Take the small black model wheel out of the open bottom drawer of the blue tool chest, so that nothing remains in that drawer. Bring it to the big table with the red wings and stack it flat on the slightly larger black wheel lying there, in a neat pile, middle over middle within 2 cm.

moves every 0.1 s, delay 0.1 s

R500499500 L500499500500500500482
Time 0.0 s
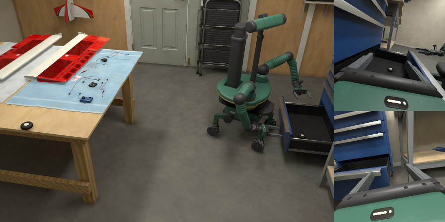C534 R737903772599507486486493401110e642825777 L825892891497507400400504503110e796816965

L498504491503499500500
L495512476508498501500
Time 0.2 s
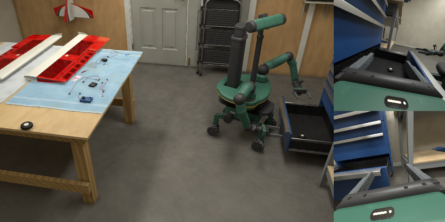C534 R737903772599507486486493401110e642825777 L826892891498508400400504503099e796816965

L493519462513497501500
L491524455516497501500
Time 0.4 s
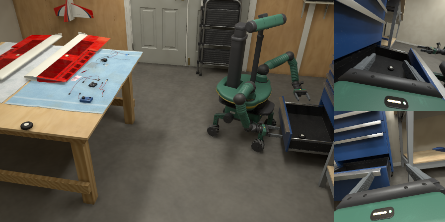C534 R737903772599507486486493401110e642825777 L824895885499514401400503501092e796814963

L490526452518496502500
L489527451519496502500
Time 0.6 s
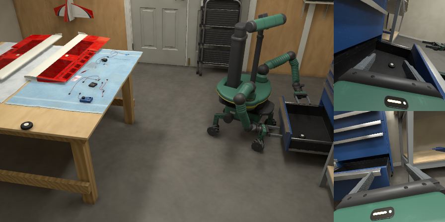C534 R737903772599507486486493401110e642825777 L823901875501526403400502499092e798811958

L489527451519496501500
L489526452519496501500
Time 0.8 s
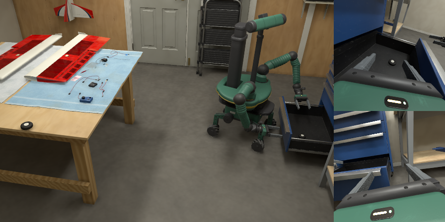C534 R737903772599507486486493401110e642825777 L820907864503539408400501497092e799809951

L489526453519496502500
L490527453519496502500e503497449
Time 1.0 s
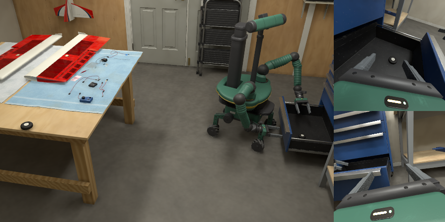C534 R737903772599507486486493401110e642825777 L818913854505551414400500494092e800807943

L489529453518496502500e500499440
L488530454518496501500
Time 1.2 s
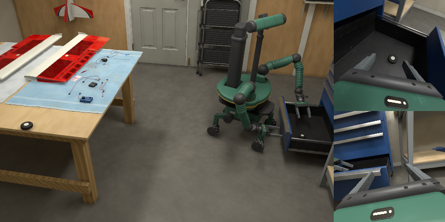C534 R737903772599507486486493401110e642825777 L816919844506562422400499492092e801807933

L488530460518496501500
L489529466516496501500
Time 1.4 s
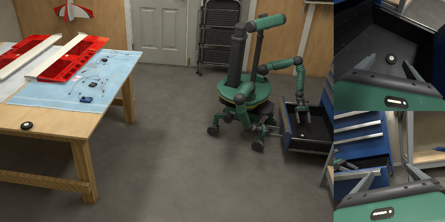C534 R737903772599507486486493401110e642825777 L813926834507571430401499489092e801807919

L492526476512496500500
L494522487509497500500
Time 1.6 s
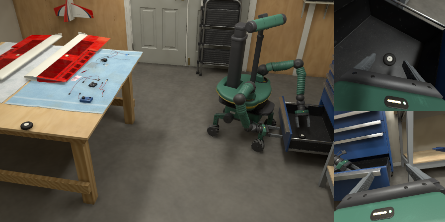C534 R737903772599507486486493401110e642825777 L811933827507579439401499487092e798809906

L497514495
hold
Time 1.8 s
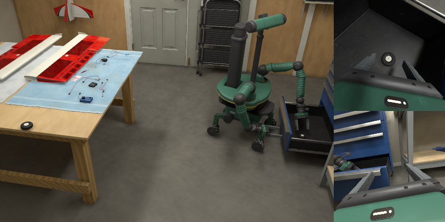C534 R737903772599507486486493401110e642825777 L809937825508582443401499485092e795810898

hold
hold
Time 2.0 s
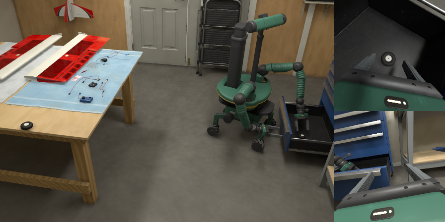C534 R737903772599507486486493401110e642825777 L810938825508582444401500485092e794811896

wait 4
L500497501
hold
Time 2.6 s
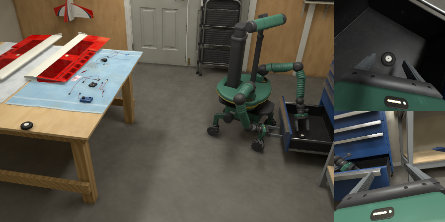C534 R737903772599507486486493401110e642825777 L810938825509582444401500485092e794811896

hold
hold
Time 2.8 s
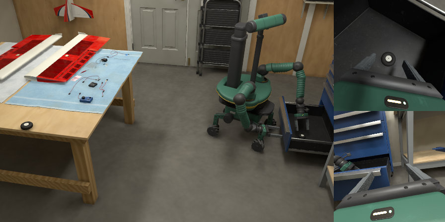C534 R737903772599507486486493401110e642825777 L810938825509582443401500485092e794811896

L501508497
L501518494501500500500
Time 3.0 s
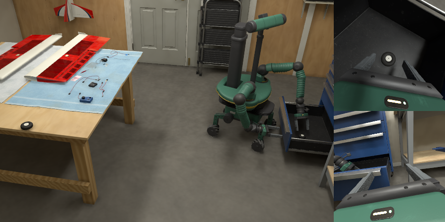C534 R737903772599507486486493401110e642825777 L810938825509582443401500485092e794811896

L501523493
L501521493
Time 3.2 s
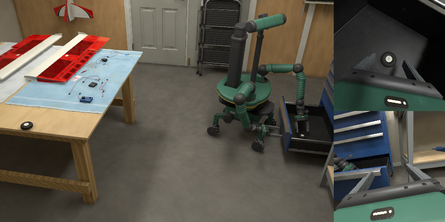C534 R737903772599507486486493401110e642825777 L810943824508583444401500485092e794814894

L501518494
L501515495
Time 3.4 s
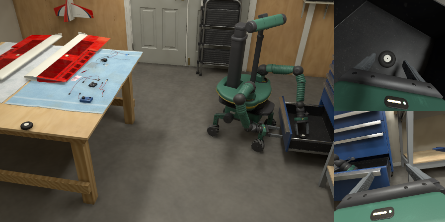C534 R737903772599507486486493401110e642825777 L810947822508583444401500485092e795819892

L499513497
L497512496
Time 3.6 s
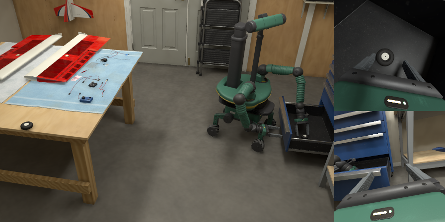C534 R737903772599507486486493401110e642825777 L811950821510582444401501484093e794822891

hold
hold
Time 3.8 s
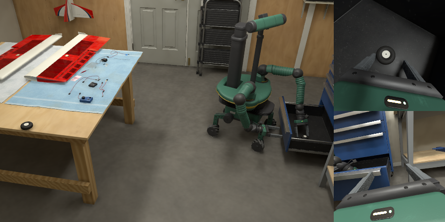C534 R737903772599507486486493401110e642825777 L811952821509583444401501484092e794824889

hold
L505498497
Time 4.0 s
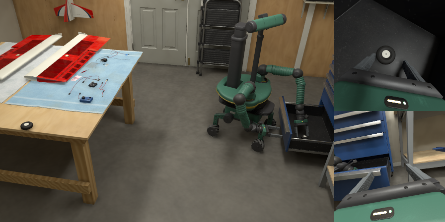C534 R737903772599507486486493401110e642825777 L810952821509583444401500485092e794825890

L509498493
L510499492
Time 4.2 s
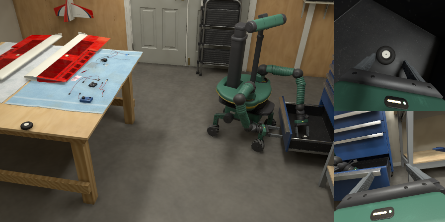C534 R737903772599507486486493401110e642825777 L812952820509583444401500485092e795825890

L508499493
L506498496
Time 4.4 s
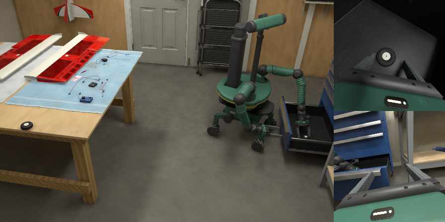C534 R737903772599507486486493401110e642825777 L814952818509583444401500485092e796827892

hold
hold
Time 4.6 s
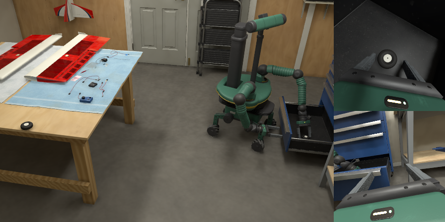C534 R737903772599507486486493401110e642825777 L815952817509583444401500485092e797828893

L500499500500500500460
L500499500500500500460
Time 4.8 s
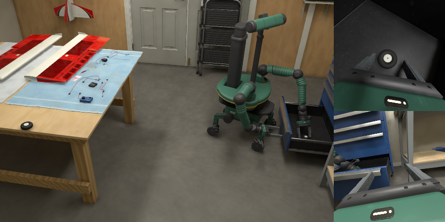C534 R737903772599507486486493401110e642825777 L815952817509583444401500485092e797828893

L500498501500500500460
L499498501500500500460
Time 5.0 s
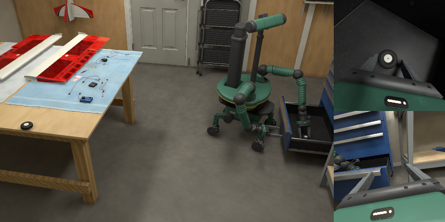C534 R737903772599507486486493401110e642825777 L815952817509583444401500485068e797828893

L499499500500500500460
L500499500499500500490
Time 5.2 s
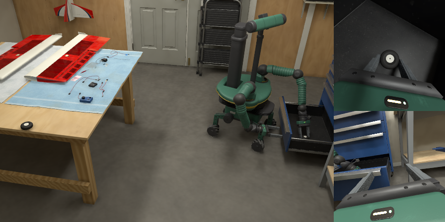C534 R737903772599507486486493401110e642825777 L815952817509583445401500485062e797828893

L500497501499500500490
L500486503500500500490
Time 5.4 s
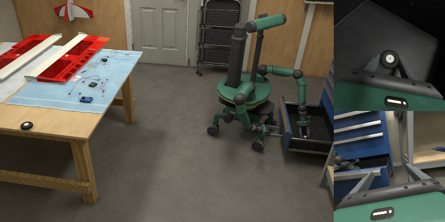C534 R737903772599507486486493401110e642825777 L815952817508582444401500485062e797828893

L500472505
L502458511500498500500
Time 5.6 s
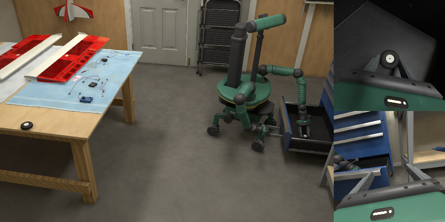C534 R737903772599507486486493401110e642825777 L815949818509582444401500485062e797826893

L504451517500496500500
L506448522500495500500e495453523
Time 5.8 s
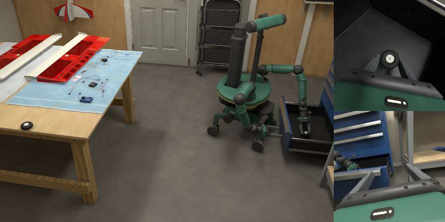C534 R737903772599507486486493401110e642825777 L815940821510582444402500482062e796818895

L507449526500494500500
L509451529500493501500
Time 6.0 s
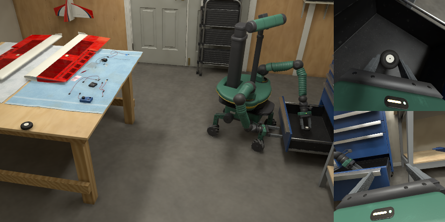C534 R737903772599507486486493401110e642825777 L817929826513582445402501478062e794808899

L510452531500492501500
L511454533500491500500
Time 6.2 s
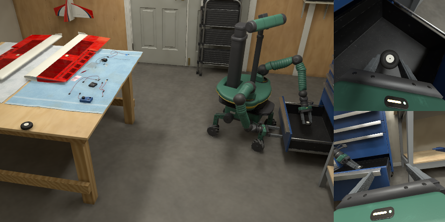C534 R737903772599507486486493401110e642825777 L819919832515582446404500473062e792798905

L512455535500490500500
L513456536500490500500
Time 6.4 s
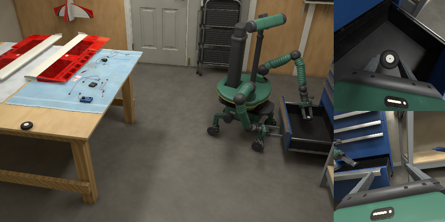C534 R737903772599507486486493401110e642825777 L821910839519582447406501466062e789790911

L514457537500490501500
L514457537500490501500
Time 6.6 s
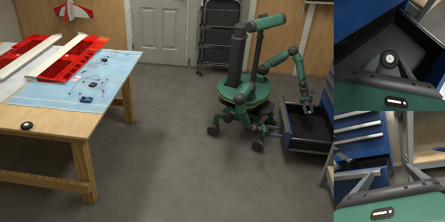C534 R737903772599507486486493401110e642825777 L824901847523582448409501459062e784782918

L514457537499490500500
L514457538499489500500
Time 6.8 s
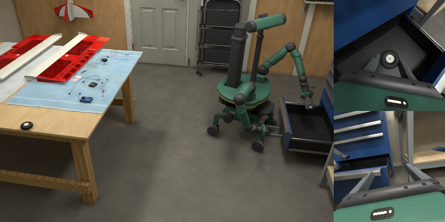C534 R737903772599507486486493401110e642825777 L827892854527583450412500453062e780777928

L514457538500489500500
L514457537500490500500
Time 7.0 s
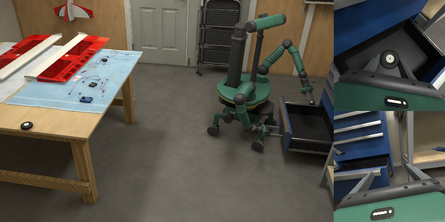C534 R737903772599507486486493401110e642825777 L829883862531582452416500445062e775773937

L514457537500490501500
L514456538499489501500e473496537
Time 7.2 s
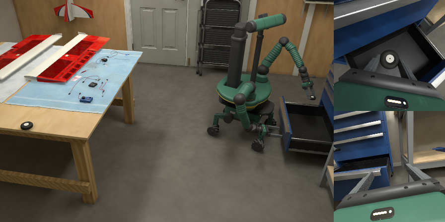C534 R737903772599507486486493401110e642825777 L832875870534583455420500440062e769771945

L514456538499489500500e474499536
L514456538500489500500e476501532
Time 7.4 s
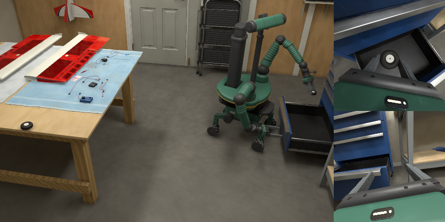C534 R737903772599507486486493401110e642825777 L835866878537583458426500433062e763769953

L515456538500490500500e478503529
L515456539500489500500e480504526
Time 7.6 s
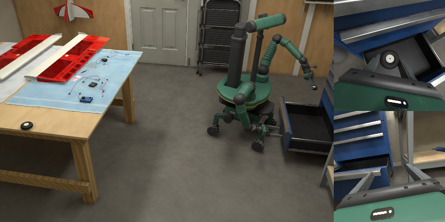C534 R737903772599507486486493401110e642825777 L838857886541583461431500428062e758769959

L514456539500489500500e481503520
L514456538500489500500e484504518
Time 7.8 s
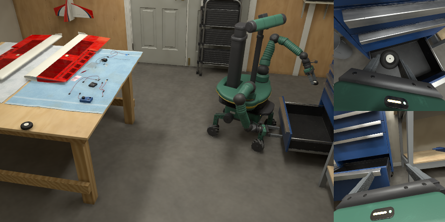C534 R737903772599507486486493401110e642825777 L840848894544583464437500423062e754770965

L514456538499489500500e487506516
L514456539499489500500e492507516
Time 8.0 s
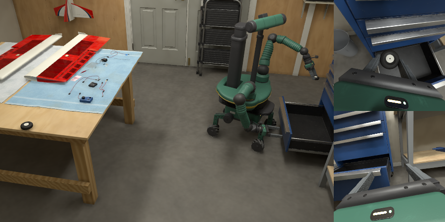C534 R737903772599507486486493401110e642825777 L843839901546583468443500418062e750771968

L514455539500489500500e495507513
L514455540500489499500
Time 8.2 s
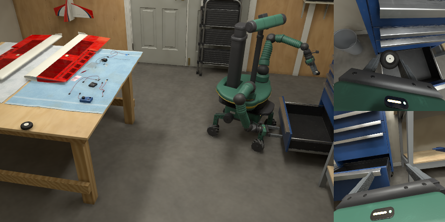C534 R737903772599507486486493401110e642825777 L846831909548583471449499414062e748772972

L514456540500489499500
L513456539500489500500
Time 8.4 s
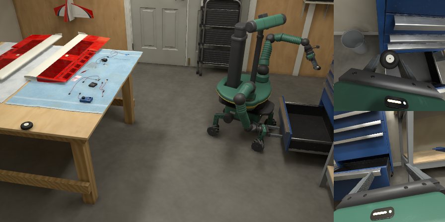C534 R737903772599507486486493401110e642825777 L849822918551582475456499410062e747773974

L513456539500489500500
L513457538500489500500
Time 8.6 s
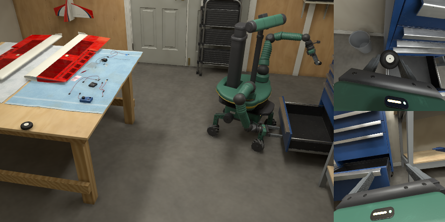C534 R737903772599507486486493401110e642825777 L851813925552583479463499407062e747773973

L512459536500489499500
L510466530501491499500e505494489
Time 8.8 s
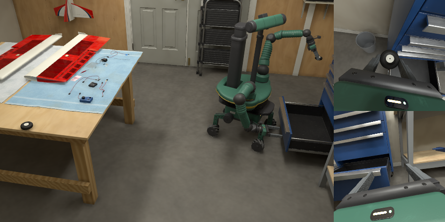C534 R737903772599507486486493401110e642825777 L854804933554583482470499405062e747772972

L507475522501494500500e506495490
L504486512500497500500
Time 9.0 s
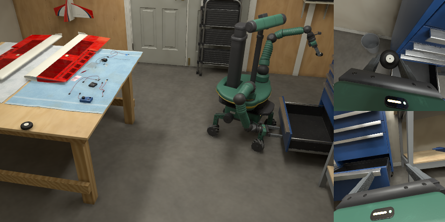C534 R737903772599507486486493401110e642825777 L856798939555583486476500403062e749771970

hold
L500498502
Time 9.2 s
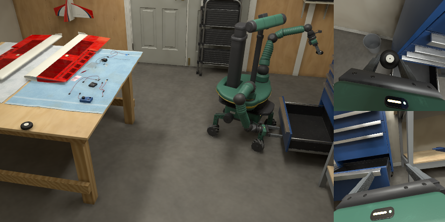C534 R737903772599507486486493401110e642825777 L856796941555583487477499403062e750771968

hold
hold
R499496501 L499497500
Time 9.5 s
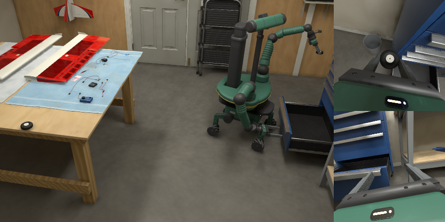C534 R737903772599507486486493401110e642825777 L856796941555583487478500403062e750771968

R499490500e500491500 L499490500e499491499
R500481500e500483500 L500481500e499482499
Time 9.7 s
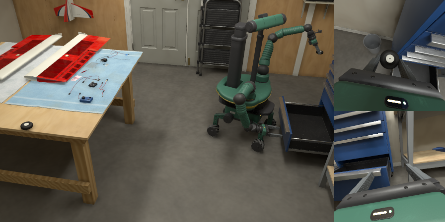C534 R737902772599507486486493401110e642825777 L856796941555583487477499403062e750771968

R500475500e500477500 L500475501e500477499
R500472501e500474501 L499472501e502478499
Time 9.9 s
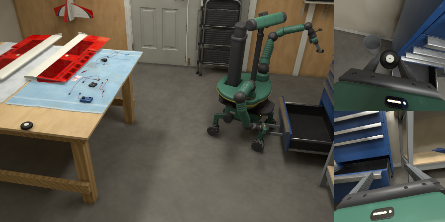C534 R737898772599507486486493401110e642821778 L856791941555582487477499403062e750767968

R500473500e500475501 L499473501e501479499
R500476500e500478500 L499477500e500479499
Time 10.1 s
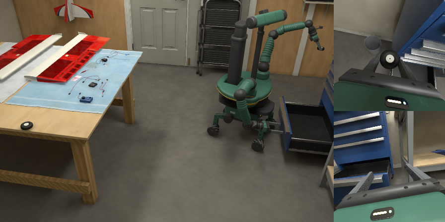C534 R737892772599507486486493401110e642815778 L856785941555582487477499403062e750762968

R500480500e500481500 L500480500e499479500
R499485501e500487499 L500485501e498480503
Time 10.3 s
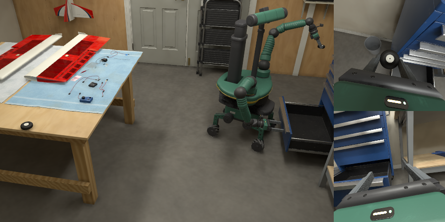C534 R737887772599507486486493401110e642810778 L856781941555583487477499403062e750758967

R499492501
hold
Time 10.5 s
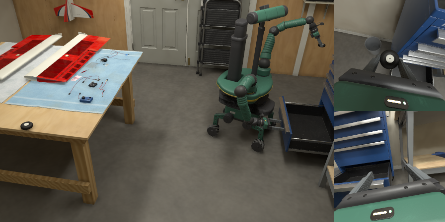C534 R737885772599507486486493401110e642807778 L856778941555583487478500403062e750754968

R500499500
L499497500
